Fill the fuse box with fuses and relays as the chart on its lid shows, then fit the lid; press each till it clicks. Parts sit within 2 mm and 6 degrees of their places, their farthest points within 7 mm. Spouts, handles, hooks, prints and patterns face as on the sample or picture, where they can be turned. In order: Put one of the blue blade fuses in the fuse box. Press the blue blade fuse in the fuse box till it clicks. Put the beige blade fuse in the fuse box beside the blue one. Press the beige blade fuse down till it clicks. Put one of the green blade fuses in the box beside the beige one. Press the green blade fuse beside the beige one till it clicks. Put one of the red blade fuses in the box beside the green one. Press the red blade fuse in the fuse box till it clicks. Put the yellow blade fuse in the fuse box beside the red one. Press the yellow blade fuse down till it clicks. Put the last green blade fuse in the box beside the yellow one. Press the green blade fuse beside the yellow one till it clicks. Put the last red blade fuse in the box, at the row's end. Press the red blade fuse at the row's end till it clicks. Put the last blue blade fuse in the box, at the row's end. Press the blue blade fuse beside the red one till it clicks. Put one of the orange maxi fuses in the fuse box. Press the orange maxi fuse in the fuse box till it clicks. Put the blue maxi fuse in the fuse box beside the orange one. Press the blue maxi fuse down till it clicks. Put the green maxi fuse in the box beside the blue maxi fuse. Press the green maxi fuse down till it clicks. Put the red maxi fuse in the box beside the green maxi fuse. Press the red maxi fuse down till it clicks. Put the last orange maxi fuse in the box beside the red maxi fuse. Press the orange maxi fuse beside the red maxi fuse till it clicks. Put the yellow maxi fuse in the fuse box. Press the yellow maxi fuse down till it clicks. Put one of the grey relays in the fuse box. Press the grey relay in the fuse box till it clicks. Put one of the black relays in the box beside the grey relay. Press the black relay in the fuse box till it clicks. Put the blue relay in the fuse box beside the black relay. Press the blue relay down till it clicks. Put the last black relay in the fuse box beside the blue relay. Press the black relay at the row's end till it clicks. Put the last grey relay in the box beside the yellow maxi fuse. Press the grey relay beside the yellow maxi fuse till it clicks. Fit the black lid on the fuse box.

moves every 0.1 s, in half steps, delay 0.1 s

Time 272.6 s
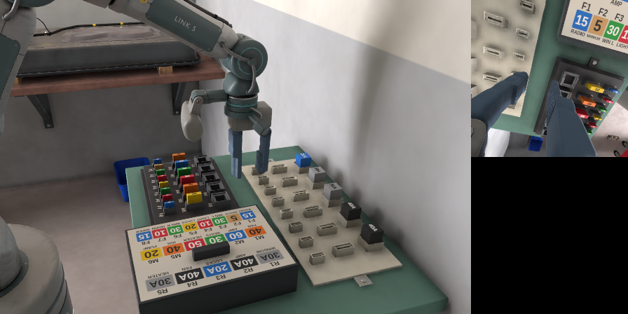C528 R507619449498600500404499472039e426514416

R605504545502500496500
R607506546
R605510545
R602514546
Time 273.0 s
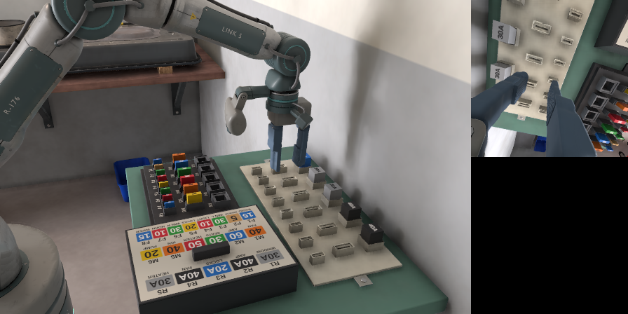C528 R529621459499600501404499472039e443527423

R588516538
R568516530500500496500
R541512517
R519506508
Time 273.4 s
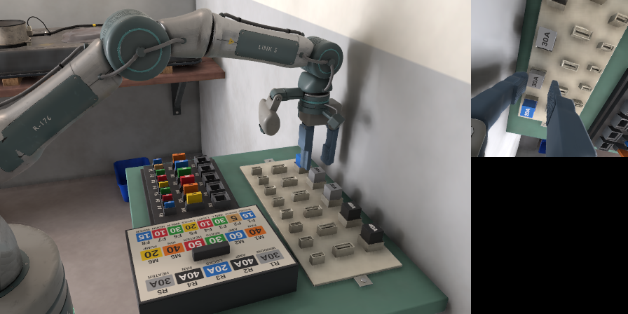C528 R546624466500600500404500472039e458545430

hold
R500500500
R498498499
hold
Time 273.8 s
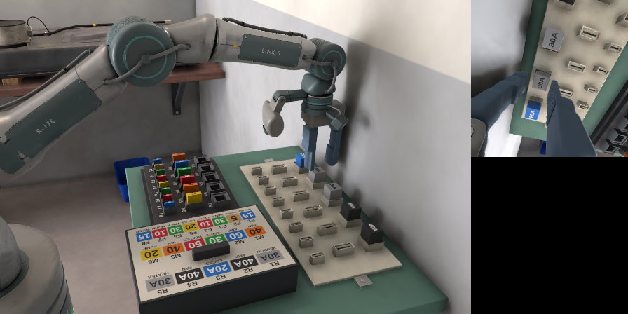C528 R548625467501600501404501472039e460548431

R499498497
R499512497
R498526499500502500500
R498532499
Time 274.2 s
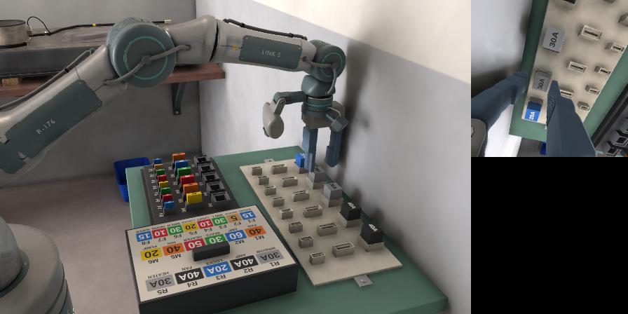C528 R548627467501600501404501472039e460548431

R500526500
R501514498
hold
hold
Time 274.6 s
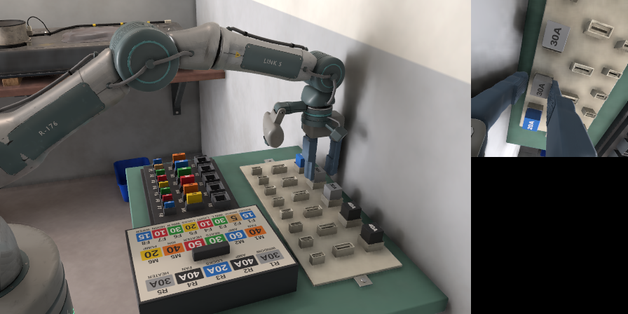C528 R548632467501600501404501473039e461550431

R496496498502500501461
hold
R499498497500500500500
hold
hold
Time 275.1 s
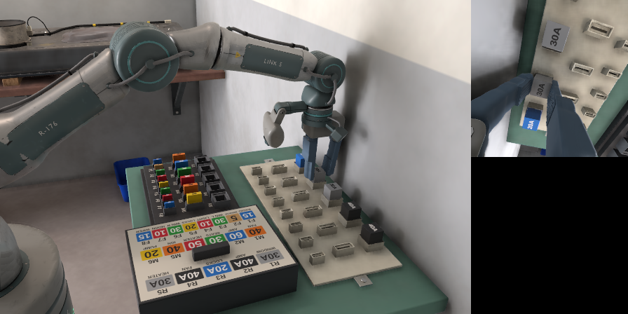C528 R548632467500600501404501473029e461550431

hold
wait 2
R498474499
R494452499
R480444503
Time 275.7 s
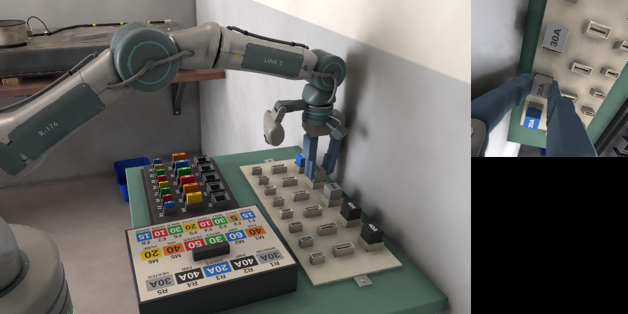C528 R548629467500600501404500473029e461550431

R459456508
R430466517
R404472523
R386478527
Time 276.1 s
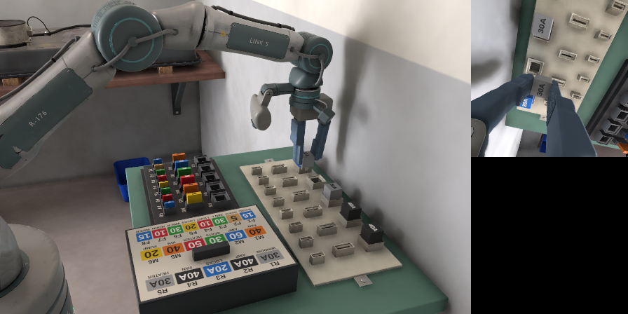C528 R538622470501600501404501473029e454541431

R383486528
R386490527
R386492527501498503500
R386494527
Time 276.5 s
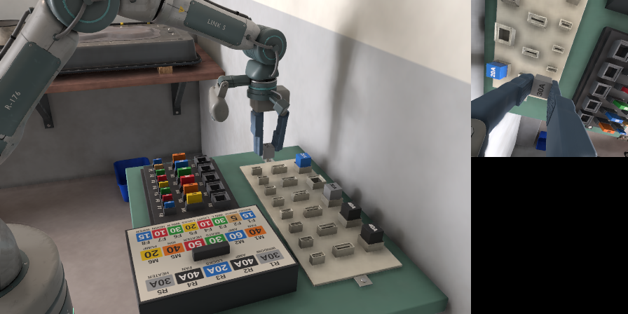C528 R515619476501600501404501473029e438525431

R385498529500498500500
R385500529
R387502528
R402504522
